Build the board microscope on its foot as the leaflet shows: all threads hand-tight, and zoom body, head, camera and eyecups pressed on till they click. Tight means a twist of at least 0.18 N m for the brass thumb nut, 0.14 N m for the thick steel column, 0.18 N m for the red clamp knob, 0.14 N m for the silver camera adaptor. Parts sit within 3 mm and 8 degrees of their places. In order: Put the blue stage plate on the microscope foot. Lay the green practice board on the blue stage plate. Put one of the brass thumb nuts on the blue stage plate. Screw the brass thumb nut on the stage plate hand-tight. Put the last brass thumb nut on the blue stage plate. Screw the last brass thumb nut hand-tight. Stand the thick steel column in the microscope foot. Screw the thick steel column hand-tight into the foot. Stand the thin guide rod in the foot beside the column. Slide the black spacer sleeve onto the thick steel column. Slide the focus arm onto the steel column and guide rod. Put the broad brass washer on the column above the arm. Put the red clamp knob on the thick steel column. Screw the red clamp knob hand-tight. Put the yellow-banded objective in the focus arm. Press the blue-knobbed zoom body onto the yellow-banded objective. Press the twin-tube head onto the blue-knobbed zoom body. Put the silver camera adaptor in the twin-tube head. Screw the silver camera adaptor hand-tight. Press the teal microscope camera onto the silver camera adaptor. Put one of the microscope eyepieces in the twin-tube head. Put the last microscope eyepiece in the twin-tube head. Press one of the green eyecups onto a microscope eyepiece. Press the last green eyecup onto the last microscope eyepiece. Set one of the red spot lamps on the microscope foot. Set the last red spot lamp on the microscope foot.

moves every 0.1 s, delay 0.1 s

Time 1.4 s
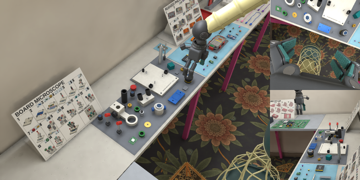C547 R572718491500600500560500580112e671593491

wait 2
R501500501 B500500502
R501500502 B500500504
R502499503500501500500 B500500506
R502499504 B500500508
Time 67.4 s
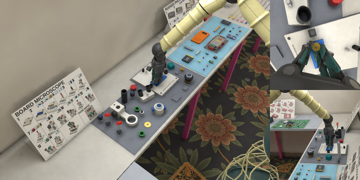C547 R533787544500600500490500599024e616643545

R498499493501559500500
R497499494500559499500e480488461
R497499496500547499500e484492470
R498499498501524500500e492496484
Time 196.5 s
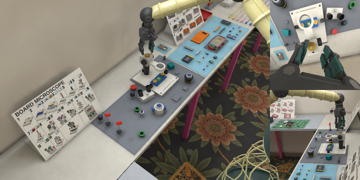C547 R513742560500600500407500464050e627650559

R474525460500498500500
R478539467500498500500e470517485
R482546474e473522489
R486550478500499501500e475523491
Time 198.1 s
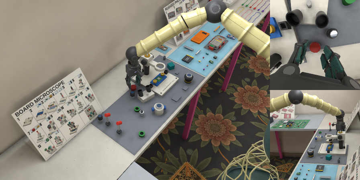C547 R496787535500600500408500460050e601671546

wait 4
R500505500
R500511500
R500514500
R500513500
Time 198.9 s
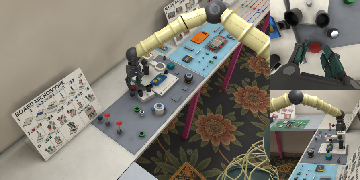C547 R496790535500600500408500460050e600673546

R500509499
R501506499
hold
hold
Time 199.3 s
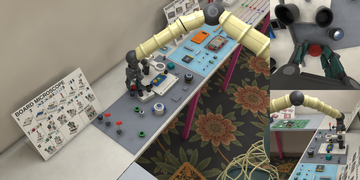C547 R496794535500600500408500460050e599675546

R500499500500500500483
hold
hold
hold
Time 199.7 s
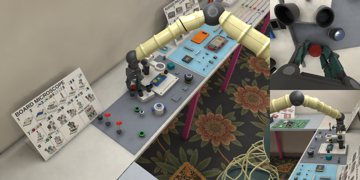C547 R496793535500600500408500460037e599675546

hold
hold
R500497499500500500494
R500491500e504497503
R503470504500498500500e511486507
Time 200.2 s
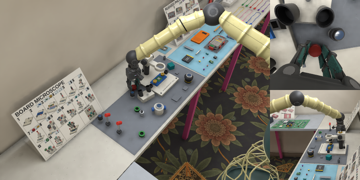C547 R496793535500600500408500460037e599674547

R507449509500496500500e519474510
R510438514500494500500e524470512
R512440517500493499500e526473513
R512442519500492499500e526475513
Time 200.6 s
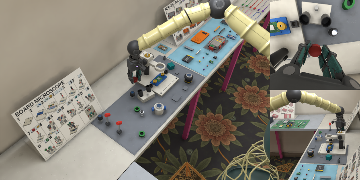C547 R499772540499600500411499454037e609662552

R514444522500491499500e528477514
R520449529500488500500e531482518
R525457536500485500500e534487522
R525467537500484499500e532493521
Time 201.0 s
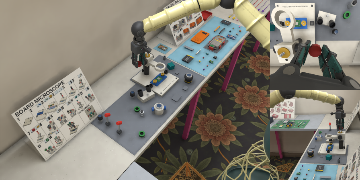C547 R507750551499600500420499441037e623654560

R522475534500485499500e527497519
R518484528501487499500e522501516
R515490521501490500500e517501512
R510500514500494500500
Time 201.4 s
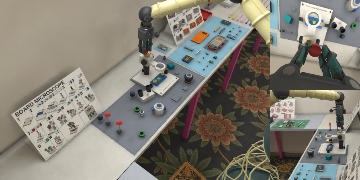C547 R516741565500600500434500425037e633654567

R505508507
R502510502
R500506499
R500501499501500500500
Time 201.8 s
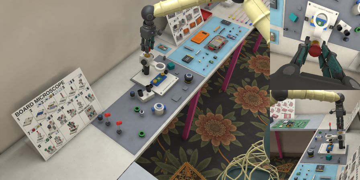C547 R518743568500600500436500423037e634655568

hold
hold
R500500499
hold
hold
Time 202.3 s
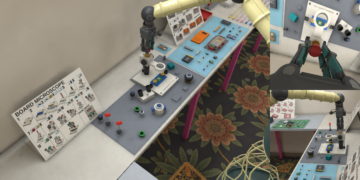C547 R518744568500600500436500423037e634655568

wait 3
R500502499
R501504499
R501505499
R500505500
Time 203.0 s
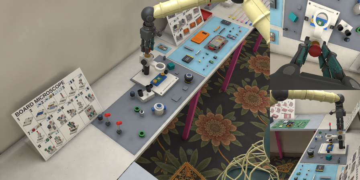C547 R518745568500600501436500423037e634656568

R500505499
R500505499
R501505499
R501505500
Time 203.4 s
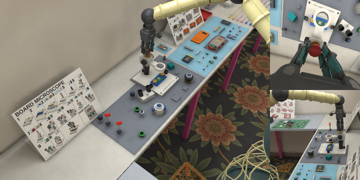C547 R518748568500600501436500423037e633656568

R500505500
R500505499
hold
R500499500
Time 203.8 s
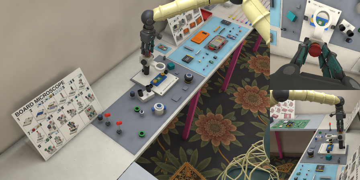C547 R518749568500600501436500423037e633657568

hold
hold
hold
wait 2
R500499499500522500500
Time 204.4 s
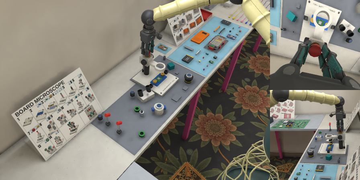C547 R518749568500600500436500423037e633657568

R500499499500544500500
R500499499500553500500e495486489
R500499499500555500500
R500500500500556500500
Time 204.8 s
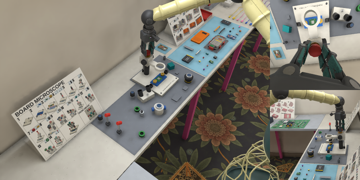C547 R518749568500600500403500475037e631651564

R500500499500555500500e493485485
R500500499500555500500
R500500499500555500500
R500500499500556499500e490484479
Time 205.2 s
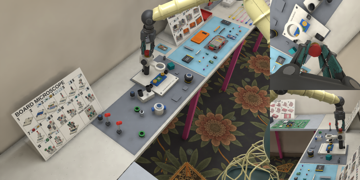C547 R518749568499600500417500555037e628644556

R500500499500557499500
R500500499500558499500
R500500499500558499500e487486475
R500500499500558499500
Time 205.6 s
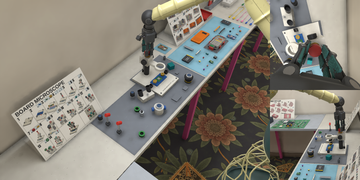C547 R518749568499600500488500599037e623637546

R500500500500558499500
R500500500500558499500e485489471
R500500499501558499500
R500500500501558499500
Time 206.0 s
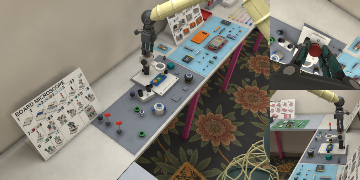C547 R518749568500600500569501573037e616632533

R500500500501557499500
R500500500501557499500e483496469
R500500500501558499500
R500500500500558499500
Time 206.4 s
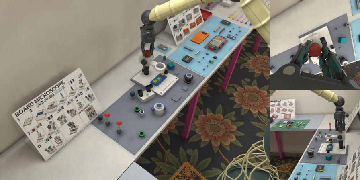C547 R518749568499600500600501494037e609630520

R500500500501557499500
R500500500501558499500
R500500500500558499500
R500499500500545499500e487505478
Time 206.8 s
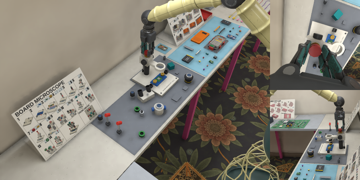C547 R518749568499600500559500420037e601631505

R500499500500522499500
hold
hold
R500499500500500500515
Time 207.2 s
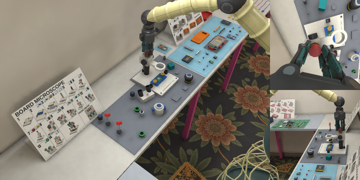C547 R518749568500600500532500405037e599632502

R501499500500496500507
R501500499500477500500
R500501499500456500500
R500500500500447500500
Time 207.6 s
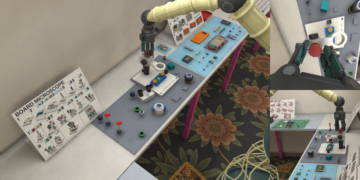C547 R518749568500600500554500416044e602631507

R500499500500445500500
R500499499499445500500
R500499499499445500500
R500500500500445501500e519502534
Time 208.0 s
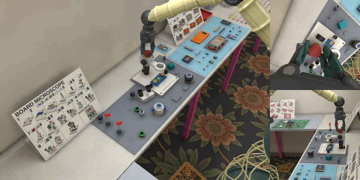C547 R518749568500600500598500482044e609630520

R500500500500445501500
R501499500500445500500
R500499499500445500500
R500500499499445500500
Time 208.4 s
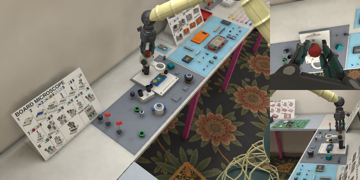C547 R518749568500600501579500561044e616632533

R500500500499445500500e516512532
R500500500500445500500
R500500499500446500500
R500499498500446500500e514515527
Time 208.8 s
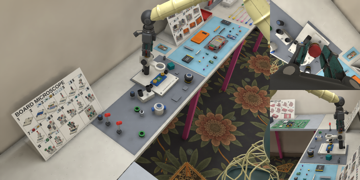C547 R518749568500600500508500600044e622637546

R501499499500445501500
R501500501499445501500
R500500500500445500500
R499500499500446500500
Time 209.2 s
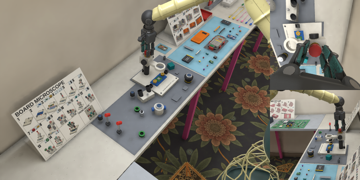C547 R518749568500600500432500573044e628644556

R500500498500445500500e509518519
R501500500500445500500
R501500500500445500500
R499499499500446500500
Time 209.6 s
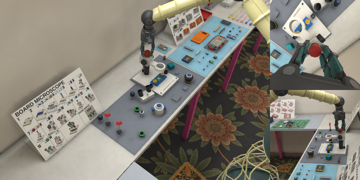C547 R518750568500600500400500499044e631651563

R500499498500449500500e506516514
R501500499500468500500
R500500500499489500500
hold
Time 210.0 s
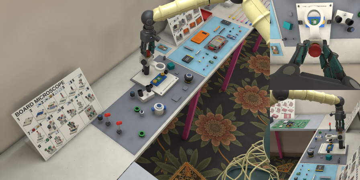C547 R518750568500600500418500443044e632656567

hold
hold
hold
R500500500500522500489
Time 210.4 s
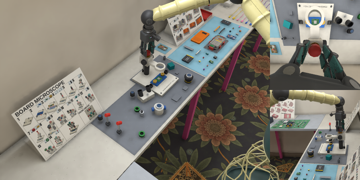C547 R518749568500600500418500443044e632656567

R500500499500545500500
R500498498501554500500
R500498499501555500500e494484486
R500498499500555500500
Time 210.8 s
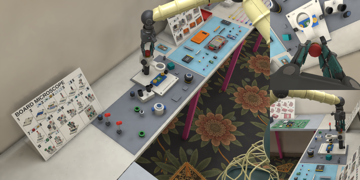C547 R518750568500600500400500503038e630649562

R500499499500556500493
R500498498500556500504
R500498498500556500500e491484480
R499498499500556499500
